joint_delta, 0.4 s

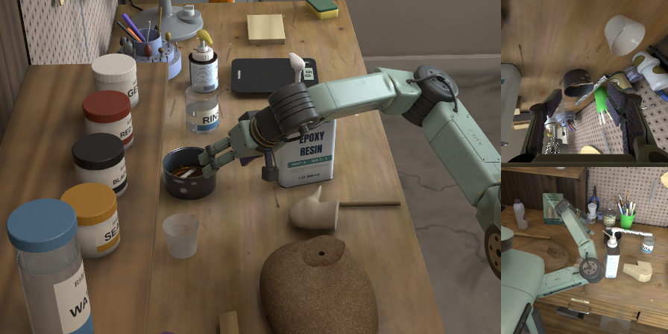R joints 77 104 -67 111 -108 100 -82, 728 -245 1054, 45 -47 -76, 86 45 23, 75. Torso joints 611. Base. Camera 761 1035 1980, -5 -81 -59, -100 6 0

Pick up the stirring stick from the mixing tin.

R439503471258633521526500 T501 B500500500
